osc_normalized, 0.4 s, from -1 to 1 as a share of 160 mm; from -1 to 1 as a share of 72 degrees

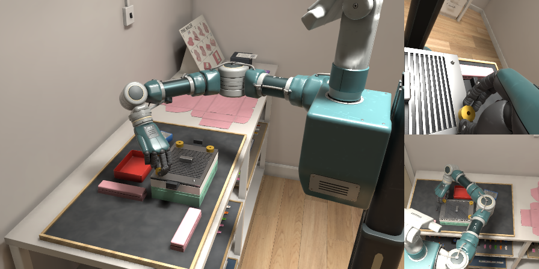R 508 39 116, -1 -1 -100, -87 50 1, 18, tips 15 29 124, 23 62 125, 6 62 124, -10 42 56, -22 42 51. Base. Camera 20 855 743, 35 -81 -48, -91 -41 2

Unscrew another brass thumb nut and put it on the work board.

[-0.001, -0.002, 0.013, 0.002, -0.004, 0.003, 0.94, 0.000, 0.000, 0.000, 0.000, 0.000, 0.000, 0.000, 0.000, 0.000, 0.000, 0.000, 0.000, 0.000, 0.000, 0.000, 0.000, 0.000, 0.000]
